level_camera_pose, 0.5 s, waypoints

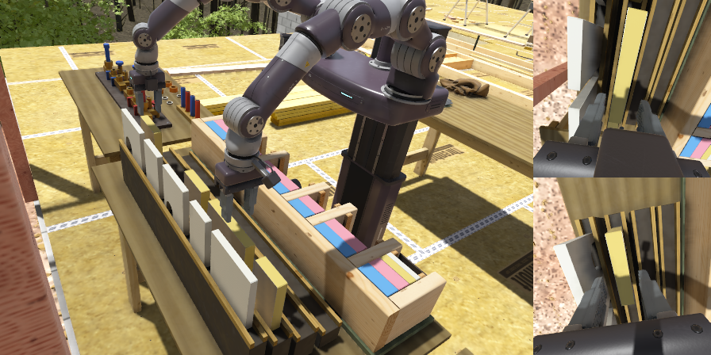R -319 532 1144, 0 100 1, 84 0 54, 45. L -10 533 667, 0 100 0, 84 0 54, 45. Base. Camera 841, 5 55 83, 100 -10 0
R420633536500600501584500554045 L497633417500600500584500554045 B500500500

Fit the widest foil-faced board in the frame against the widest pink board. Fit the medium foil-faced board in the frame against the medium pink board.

R420646535501600501584499554019 L496646417500600501583500555019
